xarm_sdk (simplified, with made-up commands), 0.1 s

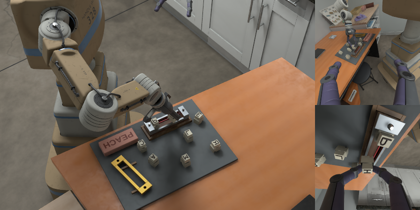R 391 -262 842, 34 33 -88, -69 72 0, 19, tips 0 -19 145, 0 17 146. L 386 99 1029, -30 -79 -54, -85 48 -23, 126, tips 0 75 146, 0 -74 147. Base. Camera 398 -1278 2137, -4 63 -78, 100 4 -2
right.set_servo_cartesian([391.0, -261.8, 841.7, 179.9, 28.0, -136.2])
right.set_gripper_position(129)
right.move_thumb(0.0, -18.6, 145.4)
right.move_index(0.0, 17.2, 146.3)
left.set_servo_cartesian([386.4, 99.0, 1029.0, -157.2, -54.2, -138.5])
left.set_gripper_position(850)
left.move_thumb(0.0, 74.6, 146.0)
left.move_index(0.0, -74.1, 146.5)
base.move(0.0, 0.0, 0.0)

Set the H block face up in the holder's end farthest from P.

right.set_servo_cartesian([400.8, -238.6, 837.2, 179.8, 28.0, -147.7])
right.set_gripper_position(30)
right.move_thumb(0.0, -6.9, 141.0)
right.move_index(0.0, -1.7, 139.0)
left.set_servo_cartesian([386.5, 99.3, 1029.0, -157.3, -54.1, -138.4])
base.move(-0.1, 0.0, 0.0)
